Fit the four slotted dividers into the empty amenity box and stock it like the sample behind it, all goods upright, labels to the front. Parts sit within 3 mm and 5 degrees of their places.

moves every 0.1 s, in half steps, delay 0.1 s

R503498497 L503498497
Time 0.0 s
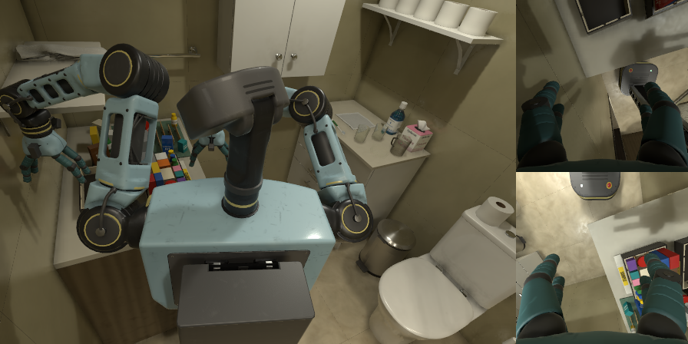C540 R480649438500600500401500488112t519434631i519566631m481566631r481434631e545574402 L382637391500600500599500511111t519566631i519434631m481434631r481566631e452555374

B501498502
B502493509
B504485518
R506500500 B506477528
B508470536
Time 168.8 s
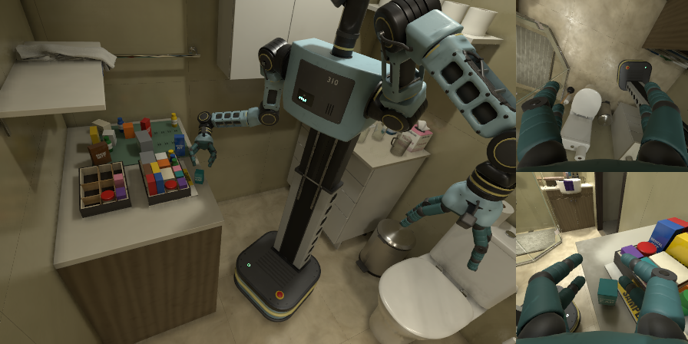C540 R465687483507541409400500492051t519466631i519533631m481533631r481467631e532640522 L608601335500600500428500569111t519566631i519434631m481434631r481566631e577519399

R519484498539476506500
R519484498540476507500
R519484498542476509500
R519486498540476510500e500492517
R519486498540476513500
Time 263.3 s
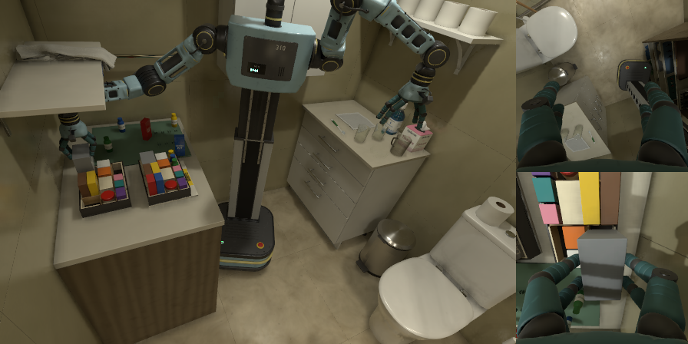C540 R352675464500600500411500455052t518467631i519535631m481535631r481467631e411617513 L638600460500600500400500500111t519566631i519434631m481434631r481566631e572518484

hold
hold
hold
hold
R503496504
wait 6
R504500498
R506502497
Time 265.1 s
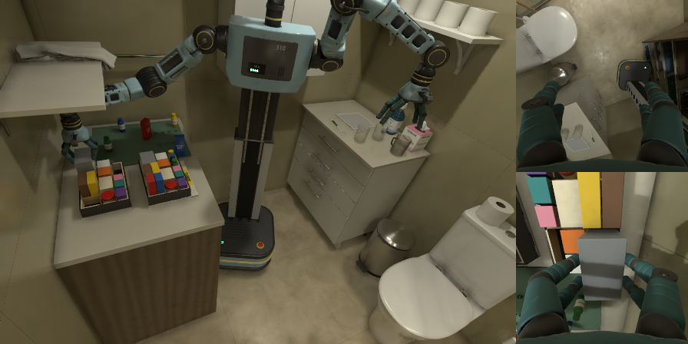C540 R353681463500600500410500456052t518467631i519535631m481535631r481467631e412617512 L638601460500600500400500500111t519566631i519434631m481434631r481566631e572518484

R502522502
R502520502
R504524502
R504532502
R502538502
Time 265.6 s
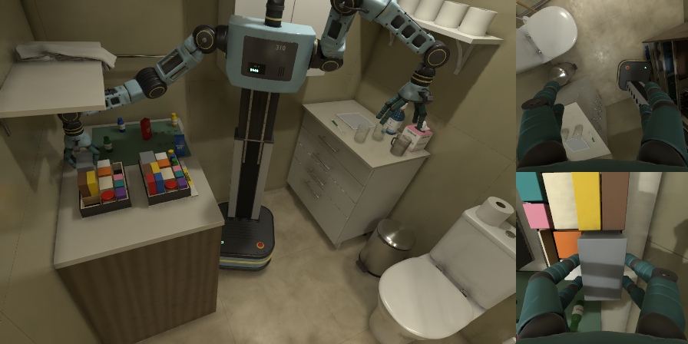C540 R353687463500600500410500456052t518467631i519535631m481535631r481467631e412617510 L638600460500600500400500500111t519566631i519434631m481434631r481566631e572518484

R502536500
R502530502
R504518502
hold
hold
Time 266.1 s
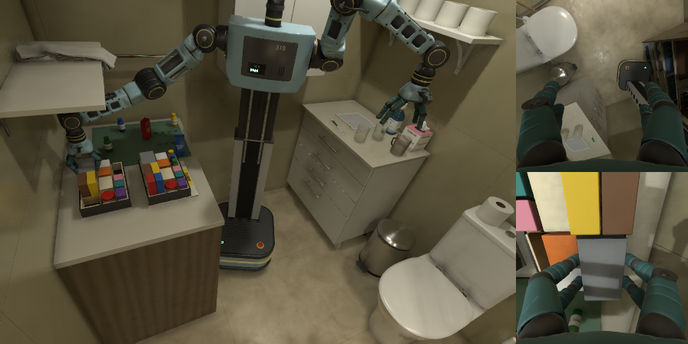C540 R353694463500600500410500456052t518467631i519535631m481535631r481467631e413617506 L638600460500600500400500500111t519566631i519434631m481434631r481566631e572518484

R502498502
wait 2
Rt500504499i500493499m500493499r500507499
R502500502t500501500i500498500m500498500r500502500
Rt500499500i500501500m500501500r500499500
R502498502t500497500i500503500m500503500r500497500
R502492502t500495500i500505500m500505500r500495500
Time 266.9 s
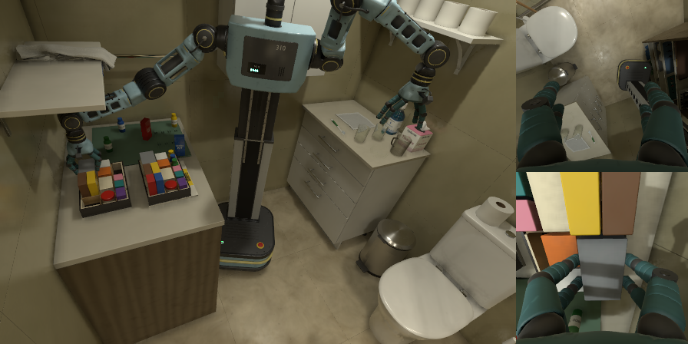C540 R353694463500600500410500456054t519466631i519536631m481536631r481466631e413616506 L638601460500600500400500500111t519566631i519434631m481434631r481566631e571518484

R502482502t500493500i500506500m500505500r500493500
R502468502t500495500i500503500m500503500r500495500
R503458506t500498500
R501450522502504502500r500499500
R500450546502508502500
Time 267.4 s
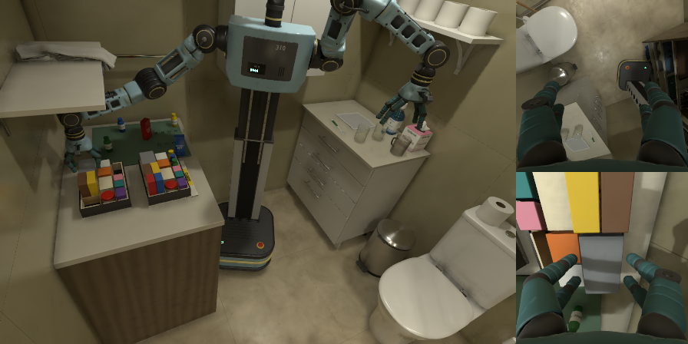C540 R353689463500600500410500456065t518459631i519541631m481540631r481459631e412618510 L638600460500600500400500500111t519566631i519434631m481434631r481566631e572518484

R498460580504514502500
R499476609506518501500
R497490627510522501500
R496496630510522501500
R496498630510524503500
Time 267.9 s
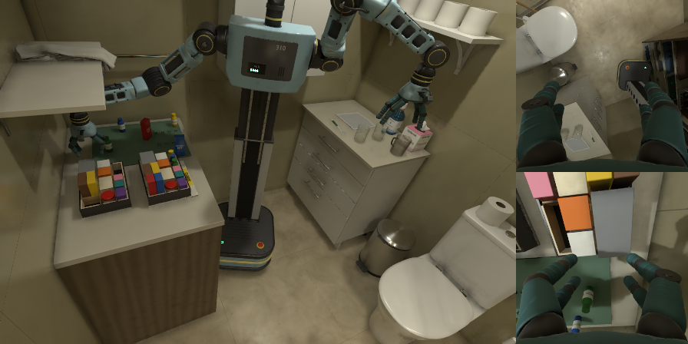C540 R352683483498600504406500467065t518459631i519541631m481540631r481459631e415622528 L638600460500600500400500500111t519566631i519434631m481434631r481566631e572518484

R496498630510524503500
R496498632510524503500
R494496632510522501500
R496498632510522501500
R496498630510524501500
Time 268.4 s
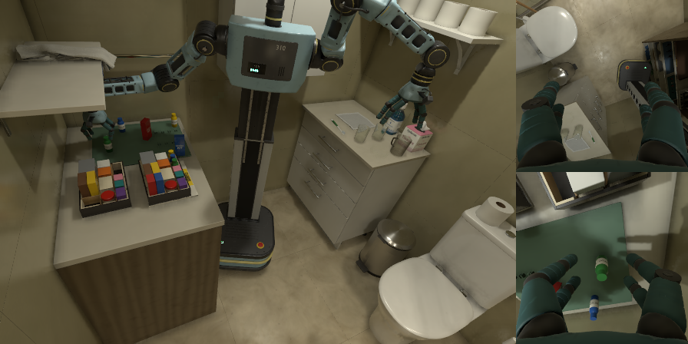C540 R350682511498599511401500484065t518459631i519541631m481540631r481459631e419623543 L638601460500600500400500500111t519566631i519434631m481434631r481566631e572518484

R496498630510524501500
R496498630510524501500
R496498630510522499500
R496498630510522499500
R495498628510522499500
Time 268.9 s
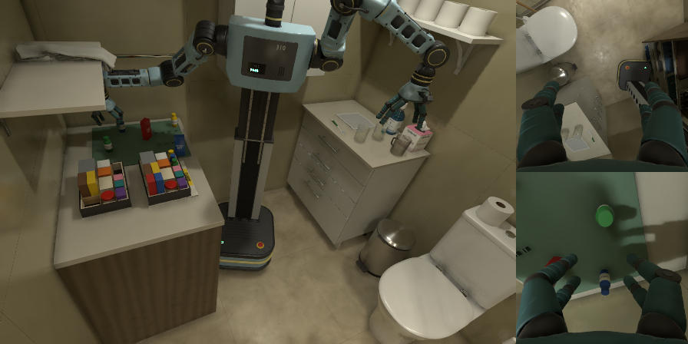C540 R349682539500599517400500501065t518459631i519541631m481540631r481459631e422621552 L638600460500600500400500500111t519566631i519434631m481434631r481566631e572518484

R495498624510522501500
R497502610510520501500
R497506594508516501500
R498512564506512501500
R499516540
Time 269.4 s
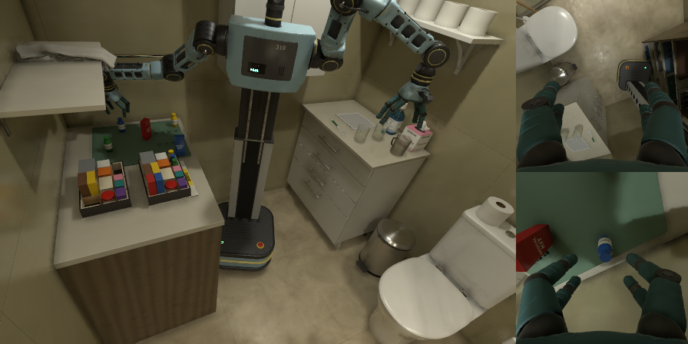C540 R348683563504597523401500516065t518459631i519541631m481540631r481459631e421617556 L638600460500600500400500500111t519566631i519434631m481434631r481566631e572518484

R502512518
hold
hold
hold
hold
hold
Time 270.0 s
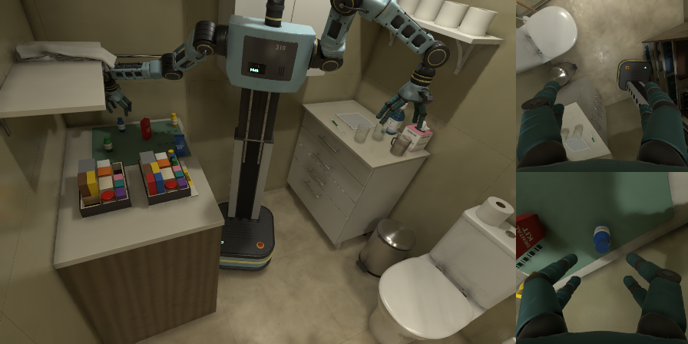C540 R348685567504597524402499518065t518459631i519541631m481540631r481459631e421616556 L638600460500600500400500500111t519566631i519434631m481434631r481566631e571518484

R500500500
R500500498
hold
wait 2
R502504502t500506500i500495500m500494500r500506500
R502510502t500512500i500489500m500488500r500512500
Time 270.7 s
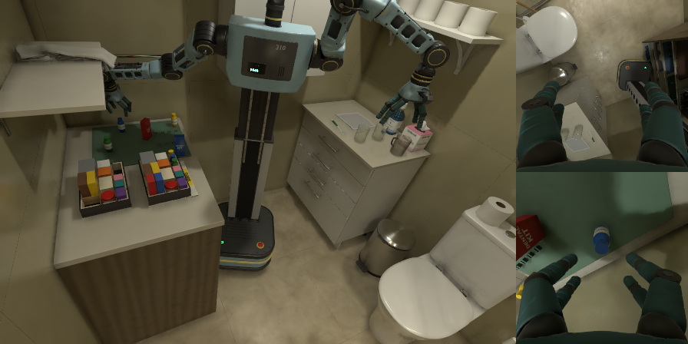C540 R347685566504597524402499518065t518459631i519541631m481540631r481459631e420616556 L638600460500600500400500500111t519566631i519434631m481434631r481566631e571518484

R502524502500500498500t500512500i500489500m500488500r500512500
R502536502t500511500i500488500m500488500r500512500
R502540502t500505500i500495500m500495500r500505500
R504538502t500504500i500494500m500495500r500505500
R502524500t500503500i500494499m500495499r500505499
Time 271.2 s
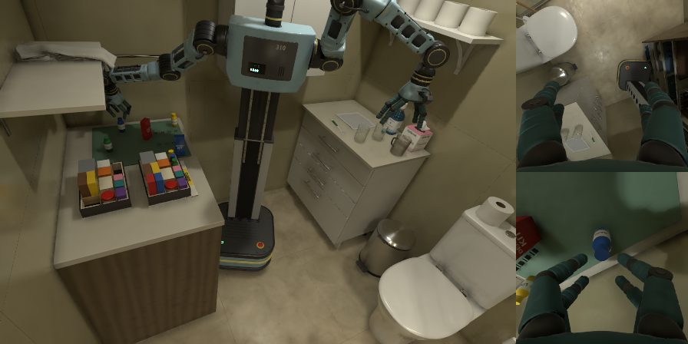C540 R348692567505597524402501518038t518474631i519528632m481527631r481473631e418617552 L638600460500600500400500500111t519566631i519434631m481434631r481566631e572518484

Rt500501500i500498500m500499500r500501500
Ri500499500m500499500r500501500
hold
hold
Rt500506500i500494500m500494500r500506500
Rt500510500m500490500r500510500
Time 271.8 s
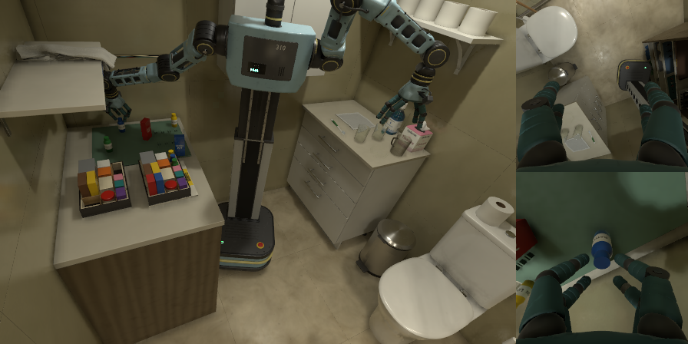C540 R348694567505597524402500518033t518475631i519525631m481524631r481476631e418617551 L638600460500600500400500500111t519566631i519434631m481434631r481566631e571518484

Rt500505500i500494500m500495500r500505500
Rt500505500i500494500m500495500r500505500
Rt500501500i500498500m500499500r500501500
Rt500504499i500494498m500494498r500506498
Rt500506498i500491497m500492497r500508497
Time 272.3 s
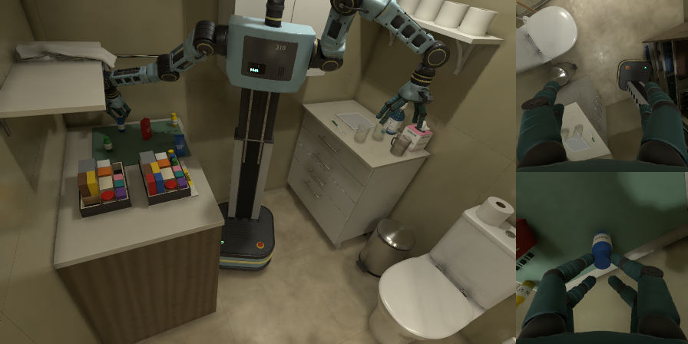C540 R347694567505597524402500518019t518483631i519518632m481516631r481484631e418617551 L638600460500600500400500500111t519566631i519434631m481434631r481566631e571518484

Rr500508497
R502496500t500507498i500491497m500494498r500506498
R505480493i500490497m500496499r500504499
R507464479
R516456450500502502500
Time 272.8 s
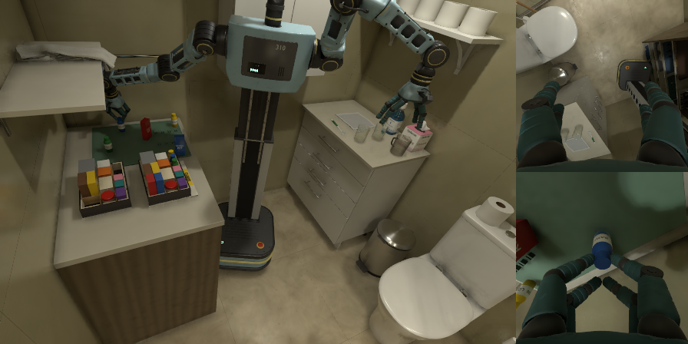C540 R348691565504597524402500518017t518484631i519518631m481508628r481492628e419617553 L638600460500600500400500500111t519566631i519434631m481434631r481566631e572518484

R526460419i500489496
R535474393500504500500
R541488378500506500500
R544498370500506500500e517530474
R546502367498506500500
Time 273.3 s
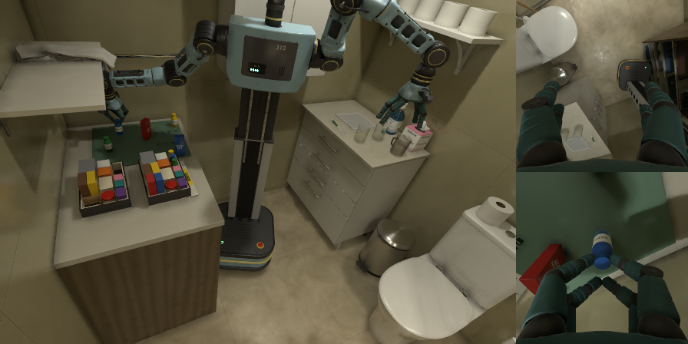C540 R355686544504597525402499521017t518484631i519517631m481507628r481492628e425624551 L638600460500600500400500500111t519566631i519434631m481434631r481566631e571518484

R546500369498506500500
R546496369498506500500
R546488369498506500500
R546482371498506500500
R546474373498508498500
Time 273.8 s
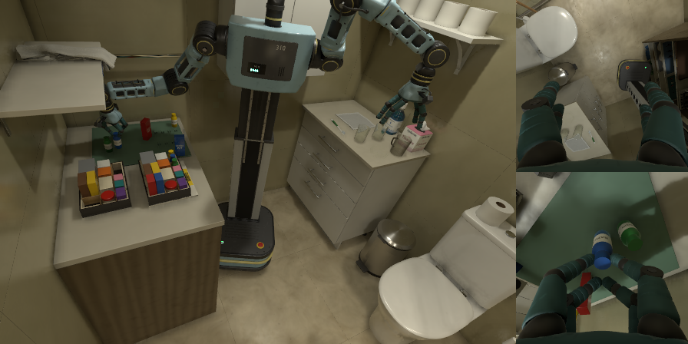C540 R363686518504597524403498524017t518484631i519517631m481507628r481492628e427628544 L638600460500600500400500500111t519566631i519434631m481434631r481566631e571519484

R546468373498508498500
R545460377498508498500
R545456381498506498500
R539458394498506498500
R533466409498506498500
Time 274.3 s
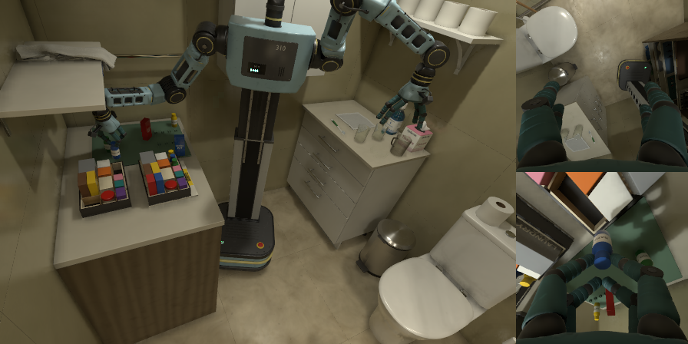C540 R374678489507597524404499530017t518484631i519517631m481507628r481492628e426631528 L638601460500600500400500500111t519566631i519434631m481434631r481566631e571518484

R526480433
R519492456
R511498479
hold
R502498500
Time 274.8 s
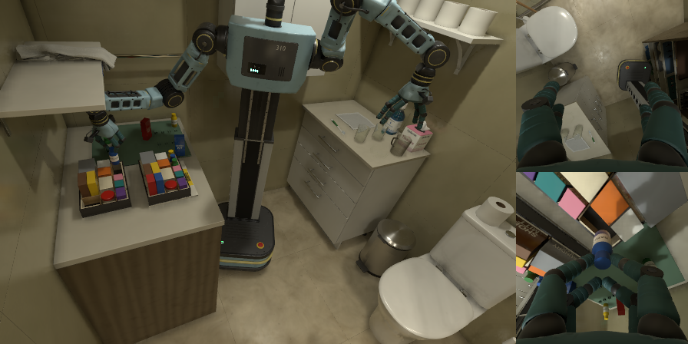C540 R377675479508597523405500531017t518484631i519517631m481507628r481492628e426631521 L638601460500600500400500500111t519566631i519434631m481434631r481566631e571518484

hold
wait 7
R502498504
hold
hold
hold
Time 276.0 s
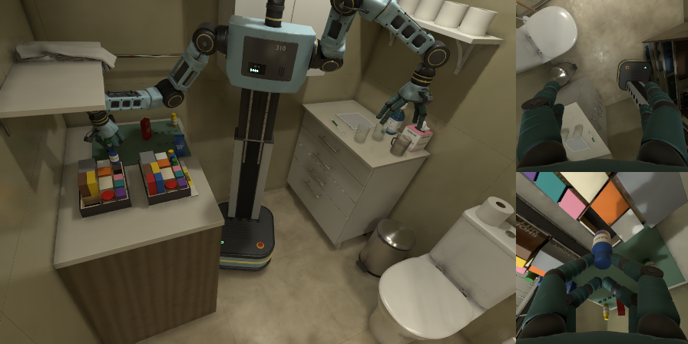C540 R377675479508597523405500531017t518484631i519517631m481507628r481492628e426631521 L638601460500600500400500500111t519566631i519434631m481434631r481566631e571518484

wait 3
R504500498
R504504497
R504518497
R502530498
R502538500
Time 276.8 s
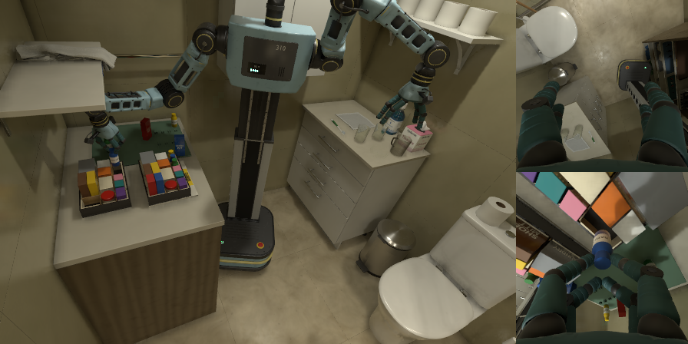C540 R378677478508597523405500532017t518484631i519517631m481507628r481492628e426631521 L638601460500600500400500500111t519566631i519434631m481434631r481566631e571518484

R502536502
R502530502
R502524502
R502522502500500502500
R502524502
